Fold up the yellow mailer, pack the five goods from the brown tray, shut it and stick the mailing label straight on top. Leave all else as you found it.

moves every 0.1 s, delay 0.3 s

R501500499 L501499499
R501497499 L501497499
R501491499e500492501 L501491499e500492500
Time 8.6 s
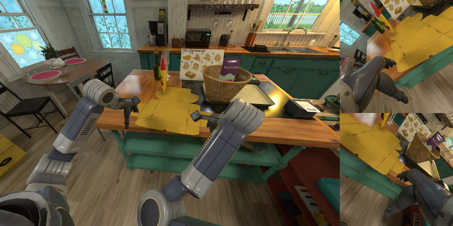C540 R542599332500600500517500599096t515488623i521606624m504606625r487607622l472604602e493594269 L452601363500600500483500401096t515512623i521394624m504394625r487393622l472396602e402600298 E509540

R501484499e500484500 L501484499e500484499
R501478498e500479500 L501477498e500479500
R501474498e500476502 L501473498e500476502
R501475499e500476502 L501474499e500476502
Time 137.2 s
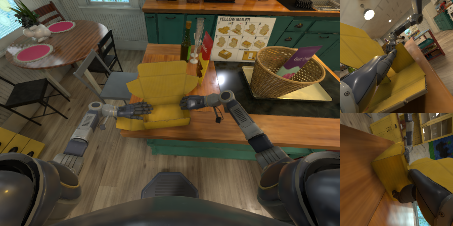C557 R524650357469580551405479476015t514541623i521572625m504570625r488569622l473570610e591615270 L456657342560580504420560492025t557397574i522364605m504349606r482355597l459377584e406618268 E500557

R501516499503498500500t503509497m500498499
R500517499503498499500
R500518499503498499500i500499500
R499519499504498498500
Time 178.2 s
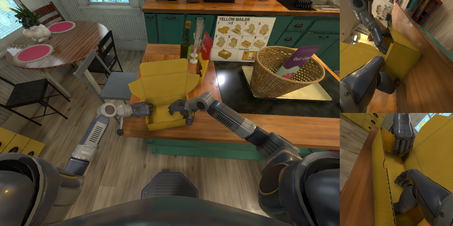C557 R510653344502600509411497546060t509506623i521580625m504581625r487583622l473585609e592609281 L465652348513586549402518493003t512463621i521444623m505445626r488443621l472441609e409624252 E500557

L500519498505502502500
hold
hold
hold
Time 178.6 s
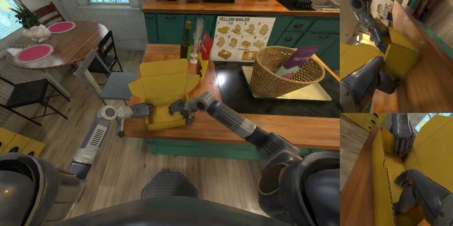C557 R510653345502600509411497546059t509506624i520580625m504580625r487583622l473585609e592609281 L465652348513585551402519492003t512463621i521445623m505445626r488443621l472441610e410624252 E500557

hold
hold
hold
L501518499506502502500
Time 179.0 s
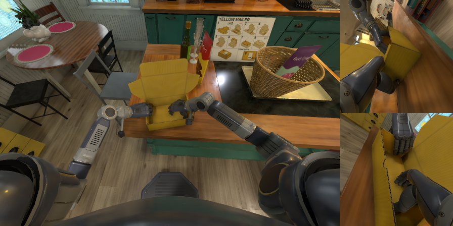C557 R510653345502600509411497546059t509506624i520580625m504580625r487583622l473585609e592609281 L465652348513585550402519492003t511463621i521445623m505445626r488443621l472441610e410624252 E500557

hold
hold
hold
R503498501500502502500 L500515499505502501500
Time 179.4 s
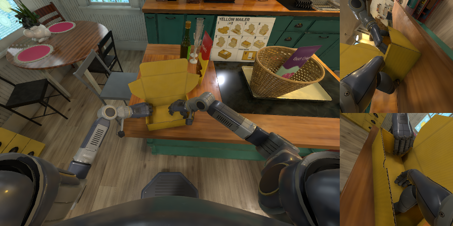C557 R510653345502600509411497546059t509506624i520580625m504580625r487583622l473585609e592609281 L465652348512585550402519492003t511463621i521445623m505445626r488443621l472441610e410624252 E500557

R506485503500504502500 L501512499504501501500
R507471505500504503500t504500500i501503500m500502500e508491502 L501509499504501501500
R507461504500503502500t501496500e510484508 L501506499503500500500
R506459502 L501504500
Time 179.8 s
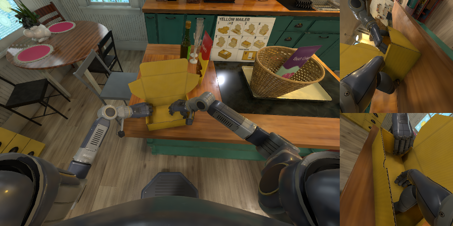C557 R510653344502600509412498547054t512511624i520579625m504580625r487583622l473585609e592609281 L465652347513586550402519493003t511463621i521445623m505445626r488443621l472441610e409624252 E500557

R503475500500501500500i500501500 L501504500503500500500
hold
hold
R500500499 L500500499500500500500
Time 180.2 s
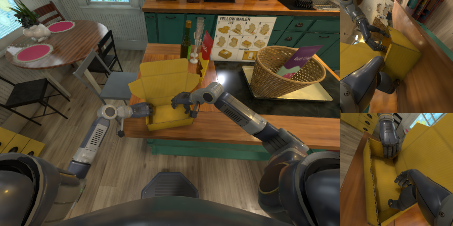C557 R514636346500600509414495551056t515512624i521582625m504582625r487583622l473585609e596602283 L465652347512586549402519492003t512463621i521445623m505445626r488443621l472441609e410624251 E500557

hold
hold
hold
R500500499
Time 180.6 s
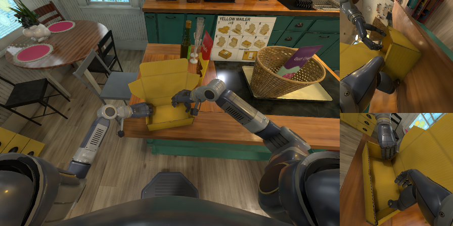C557 R514635345500600509414496551056t515511624i521582625m504582625r487583622l473585609e596602283 L465651347512587548402518492003t512463621i521444623m505445626r488443621l472441609e409624252 E500557

R500498500 L501499500
R501481501 L501493500
R504462501500499500500 L500485499
R513458500502498501500 L500480499t504479491l499501500
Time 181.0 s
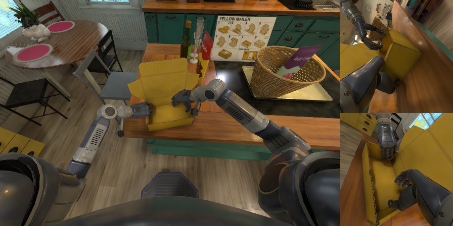C557 R514635345500600509414496551056t515511624i521582625m504582625r487583622l473585609e596602283 L465651346512587548402518492003t512463621i521445623m505445626r488443621l472442609e409624251 E500557

R523464498503497502500 L500480498
R535472496504496503500e521493480 L498480495501502500500
R544478496506496504500e522499469 L495480494501503499500
R547481495506496505500e518505465 L492481491500504499500
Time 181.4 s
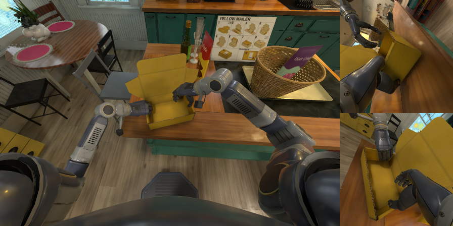C557 R517622346500599510413495550056t515511624i521582625m504582625r487583622l473585609e599597285 L465646346512586549402518492004t513463621i521444624m505445626r488444621l473443609e408623252 E500557

R546483494506496505500e514506466 L489482489500506500500
R544486492506497504500 L487482488500507500500
R541491488506499502500 L486482487500507499500
R537498482507501500500 L486482487500507499500
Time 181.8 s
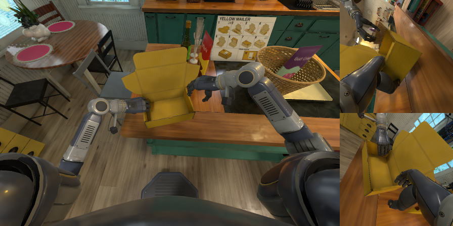C557 R534611344493598518411485544056t515511624i521582625m504582625r487583622l473585609e607596273 L463638344514586549402519496003t513463621i521444624m505445626r488444621l472443609e404621253 E500557

R534503476507503499500 L487483488500507500500
R532506473507503499500e493516454 L492489492
R530507474506503499500 L497496496
R519504484504503499500
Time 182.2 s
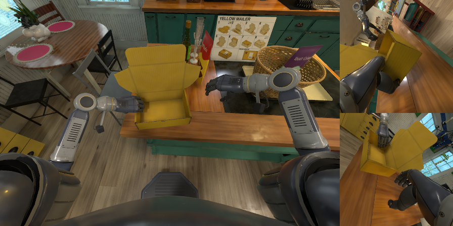C557 R552607339489595529411477540056t515511624i521582625m504582625r487583622l473585609e610601256 L457629339520586547402519507003t513463621i521444624m505445626r488444621l472443609e399617253 E500557

R506502494501501499500 Lt503479491i499512495r500501500l501502500
hold
L500500500500501499500
hold
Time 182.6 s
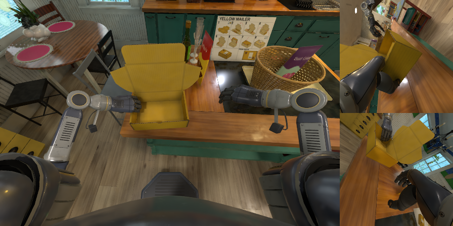C557 R564609330491592538413474542056t515511624i521582625m504582625r487583622l473585609e605608239 L455626337521586547402518510003t513463621i521444624m505445626r488444621l472443609e397616253 E500557

hold
hold
hold
L499500498
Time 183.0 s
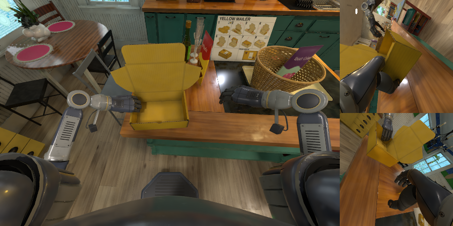C557 R565609330492592538413475542056t515511624i521582625m504582625r487583622l473585609e605608239 L455627337522586546402519511003t512463621i521444624m505445626r488444621l472443610e397616253 E500557

L499499498
hold
hold
hold
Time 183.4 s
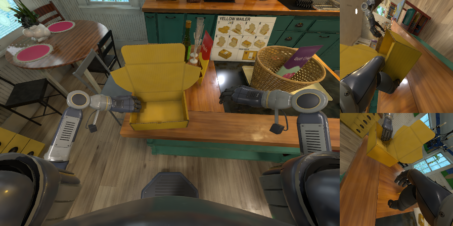C557 R565609330492592538413475542056t515511624i521582625m504582625r487583622l473585609e605608239 L455627337522586546402519511003t512463621i521444624m505445626r488444621l472443610e397616253 E500557

E495499
E477494
E450486
E418477
Lt502479491m500510495l499502499 E389470
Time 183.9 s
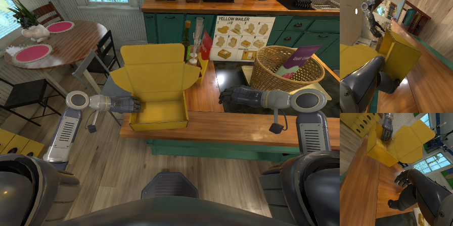C557 R562609332491592537411475539056t515511624i521582625m504582625r487583622l473585609e605608242 L452627336520586547402519508003t512463621i521444624m505445626r488444621l472443610e397616250 E498557

E366463
E351459
E345457
E349459
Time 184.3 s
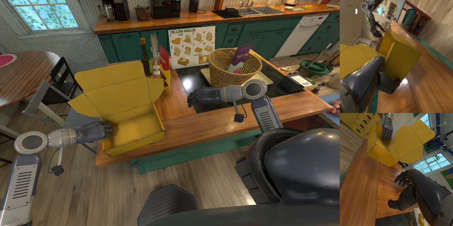C550 R514611348476592530403475498056t515511624i521582625m504582625r487583622l473585609e591610285 L413629306499586551408518466003t512463621i521444624m505445626r488444621l471443609e399618205 E473550

E363462
E384468
E413476
E447486
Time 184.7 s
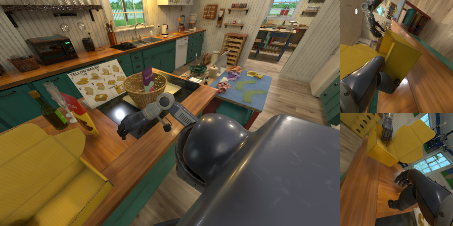C541 R446615336463592511421475445056t515511624i521582625m504582625r487583622l473585609e545613327 L386632244470586541442518420003t512463621i521444624m505445626r488444621l471443609e431621153 E439541

hold
hold
Lt502479491l501502500
hold
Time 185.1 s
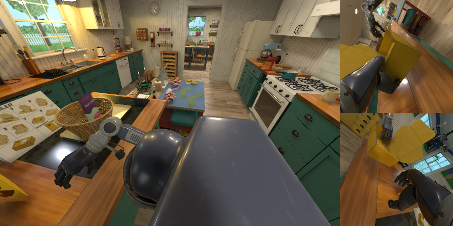C535 R410617309462592497447475419056t515511624i521582625m504582625r487583622l473585609e506616337 L388634202457586528476519405003t512463621i521444624m505445626r488444621l471443609e463623133 E418535

hold
hold
hold
E509500
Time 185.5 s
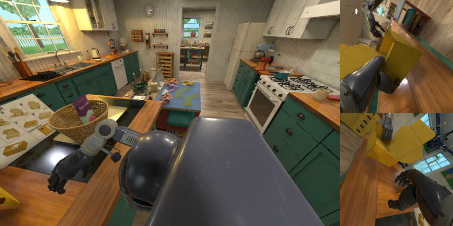C535 R409617308462592497447475419056t515511624i521582625m504582625r487583622l473585609e505616337 L388634200457586527477518405003t512463621i521444624m505445626r488444621l472443610e464624133 E417534

E528500
E554500
E583501
E609501
E632501
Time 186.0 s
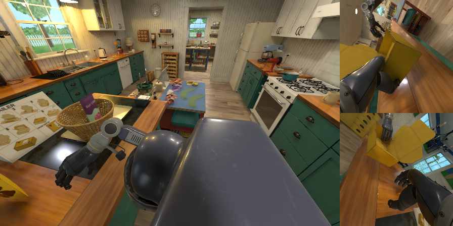C535 R415617314462592499442475422056t515511624i521582625m504582625r487583622l473585609e512616336 L387634208459586530470518406003t512463621i521444624m505445626r488444621l472443610e458624135 E421534

E649501
E660502
E665502
E664502
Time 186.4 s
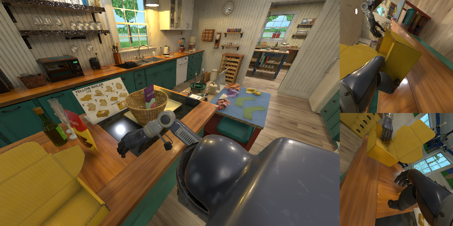C535 R475617345467592520409475466056t515511624i521582625m504582625r487583622l473585609e568616310 L393634271482586548424518438003t512463621i521444624m505445626r488444621l472443610e413623171 E454535

E656501
E641501
E621501
E596501
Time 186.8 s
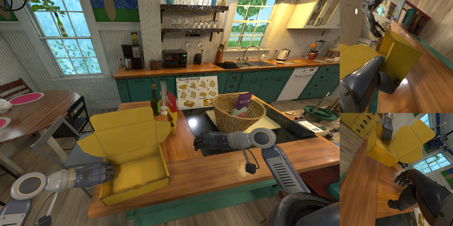C535 R557617330489592537410475535056t515511624i521582625m504582625r487583622l473585609e604615243 L447634329518586548402518504003t512463621i521444624m505445626r488444621l472443610e396623241 E495535

E568501
Lt501479491i500513494
hold
hold
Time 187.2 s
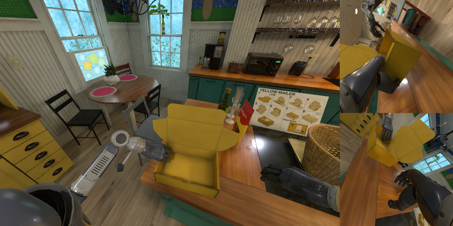C536 R597617292507592538435475572056t515511624i521582625m504582625r487583622l473585609e599615192 L498634341538586534414519548003t512463621i521444624m505445626r488444621l472443610e413623286 E522535

hold
hold
hold
hold
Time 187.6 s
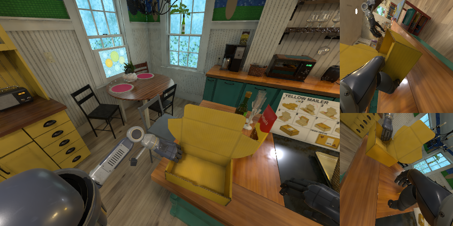C536 R600617286509592537440475576056t515511624i521582625m504582625r487583622l473585609e597615187 L505634341540586532417518553003t512463621i522444624m505445626r488444621l472443610e416623290 E526536

hold
B499496496
B498489488
B496482479
Li498512494l501503499 B494475472
B493468465
B492462458
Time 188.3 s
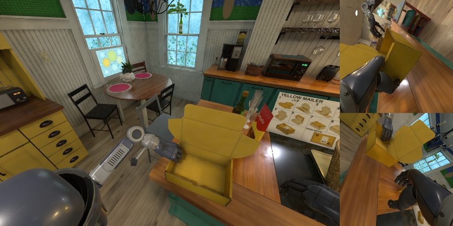C536 R601616286510592537440476576056t515511624i521582625m504582625r487583622l473585609e598615187 L505634340540586532417519553003t512463621i522444624m505445626r488444621l472443610e416623289 E526536

B490457451
B488452445
B487447440
B486443436
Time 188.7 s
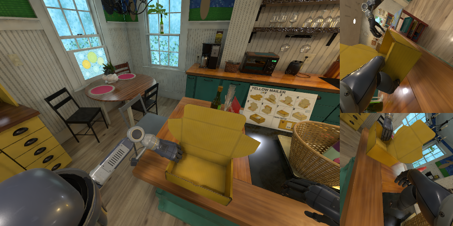C536 R600616286509592537440475576056t515511624i521582625m504582625r487583622l473585609e597615186 L505634340540586532417519553003t512463621i522444624m505445626r488444621l472443610e416623290 E526536

B485440433
B484438430
B483436427
B482435426
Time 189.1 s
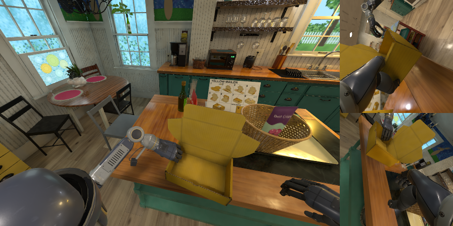C536 R600617286509592537440475576056t515511624i521582625m504582625r487583622l473585609e596615186 L505634340540586532417519553003t512463621i522444624m505445626r488444621l472443610e416623290 E526536

B482434426
B483435426
B484436427
B484438430
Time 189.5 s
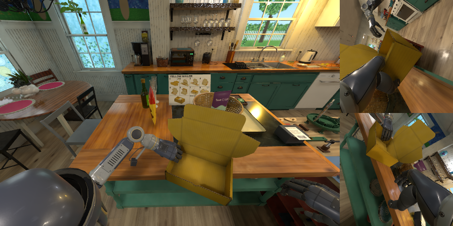C536 R600617286509592537440475576056t515511624i521582625m504582625r487583622l473585609e594615191 L505634340540586532417519553003t512463621i522444624m505445626r488444621l472443610e411623290 E526536

B485441433
B486445437
B487449442
B488453447
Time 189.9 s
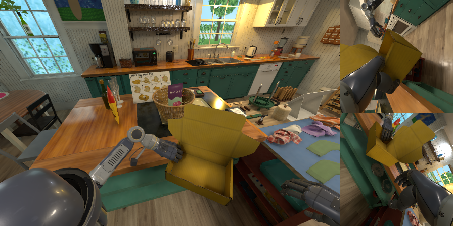C536 R600617286509592537440475576056t515511624i521582625m504582625r487583622l473585609e594615191 L504634340539586532417518553003t512463621i522444624m505445626r488444621l472443610e411623290 E526536

B490458453
B492464459
L498500500 B494471467
B495477474
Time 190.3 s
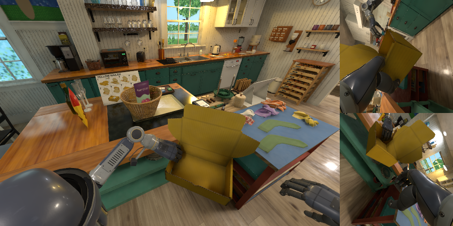C536 R600617286509592538440475576056t515511624i521582625m504582625r487583622l473585609e595615190 L504634341539586532417518553003t512463621i522444624m505445626r488444621l472443610e412623291 E526536

B497484482
B498491490
B500497496
B504498498
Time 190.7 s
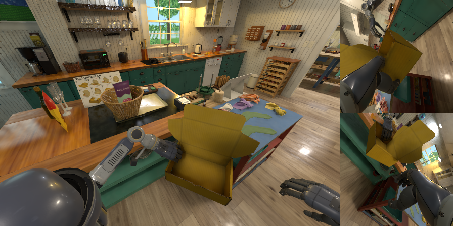C536 R600617287509592538440475576056t515511624i521582625m504582625r487583622l473585609e596615187 L504634341539586532417518553003t512463621i522444624m505445626r488444621l472443610e415623291 E526536

B510495496
B515492493
B520489490
B525486487
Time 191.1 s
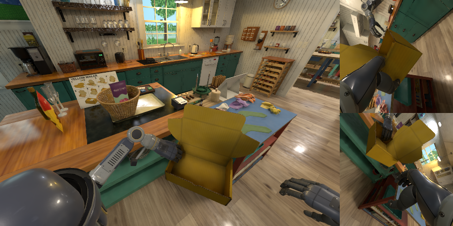C536 R600616287509592538440475576056t515511624i521582625m504582625r487583622l473585609e597615187 L505634341540586532417519553003t512463621i522444624m505445626r488444621l472443610e417623290 E526536

B530483484
B535481482
B539479480
B543477478
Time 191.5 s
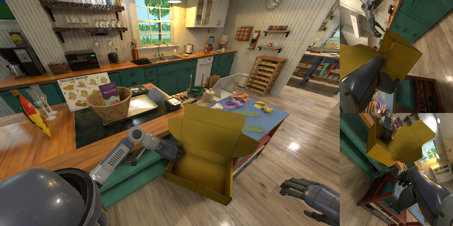C536 R600616287509592537440475576056t515511624i521582625m504582625r487583622l473585609e597615187 L505634341540586532417519553003t512463621i522444624m505445626r488444621l472443610e417623291 E526536

B546474476
B549472474
B553470472
B556469471
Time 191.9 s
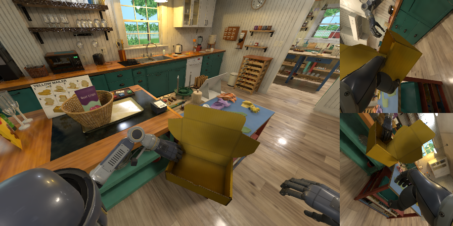C536 R600616286509592537440475576056t515511624i521582625m504582625r487583622l473585609e595615186 L505634341540586532417519553003t512463621i522444624m505445626r488444621l472443610e414623288 E526536

B557468470
B558467469
B560466468
B561465468
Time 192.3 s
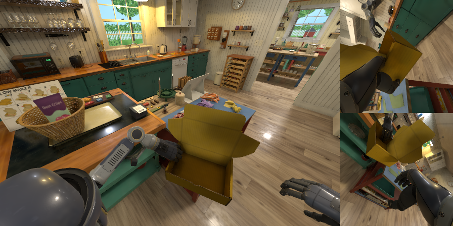C536 R600617286509592537440475576056t515511624i521582625m504582625r487583622l473585609e594615186 L505634341540586532417519553003t512463621i522444624m505445626r488444621l472443610e413623287 E526536

B561465468
B561465468
B561466468
B560467469
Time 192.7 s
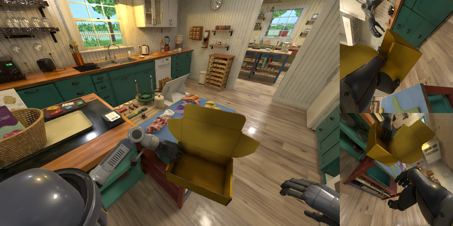C536 R600617286509592537440475576056t515511624i521582625m504582625r487583622l473585609e597615186 L505634340540586532417519553003t512463621i522444624m505445626r488444621l472443610e416623290 E526536

B558467470
B555468471
B553470472
B551472474
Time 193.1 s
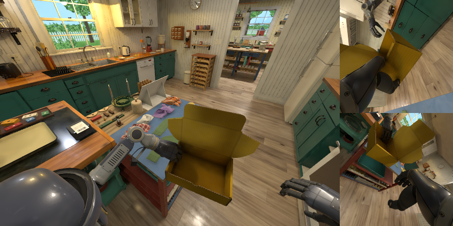C536 R600617286509592537440475576056t515511624i521582625m504582625r487583622l473585609e597615186 L505634340540586532417519553003t512463621i522444624m505445626r488444621l472443610e416623290 E526536

B547474476
B543476477
B540478479
B536480481
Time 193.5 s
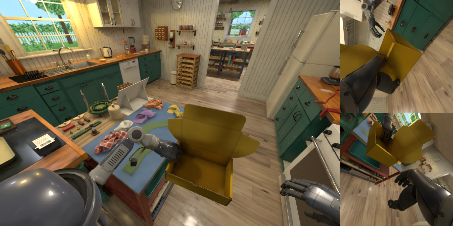C536 R600617286509592537440475576056t515511624i521582625m504582625r487583622l473585609e594615185 L505634340540586532417518553003t512463621i522444624m505445626r488444621l472443610e413623287 E526536

B531483484
B526486487
B521489489
B516491491
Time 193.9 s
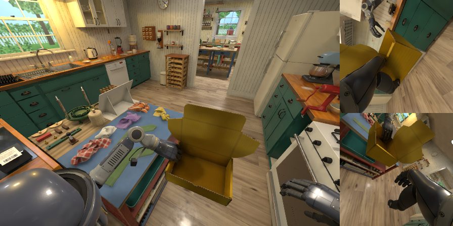C536 R600617286509592537440475576056t515511624i521582625m504582625r487583622l473585609e595615186 L505634340539586532417518553003t512463621i522444624m505445626r488444621l472443610e413623288 E526536

B511494494
hold
Li498513494m500509496r500501500 B502500500
B503500500
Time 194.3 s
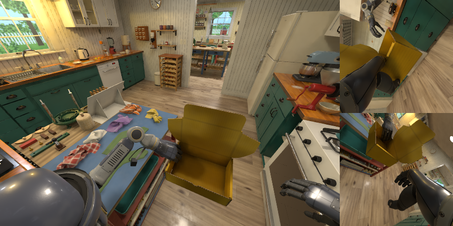C536 R600617286509592537440475576056t515511624i521582625m504582625r487583622l473585609e596615186 L504634340539586532417518553003t512463621i522444624m505445626r488444621l472443610e415623290 E526536

B506500500
B510500500
B514499500
B517499500
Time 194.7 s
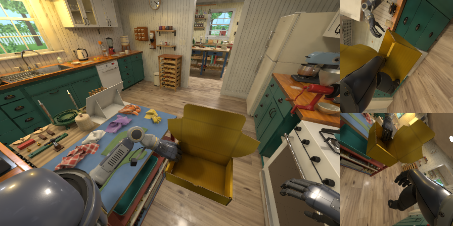C536 R600616286509592538440475576056t515511624i521582625m504582625r487583622l473585609e597615187 L505634341540586532417519553003t511463621i520444623m505445626r488444622l472443610e417623291 E526536

B520500500
B523500500
B526499500
B528499501
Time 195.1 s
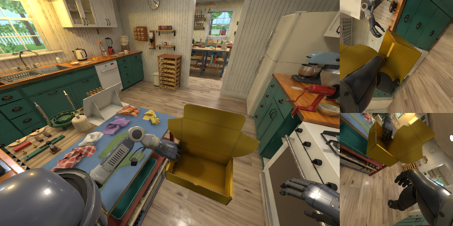C536 R600617287509592537440475576056t515511624i521582625m504582625r487583622l473585609e597615187 L505634341540586532417518553003t511463621i519444623m505445626r488444622l472443610e416623291 E526536

B531500501
B535500500
B538499500
B540499500
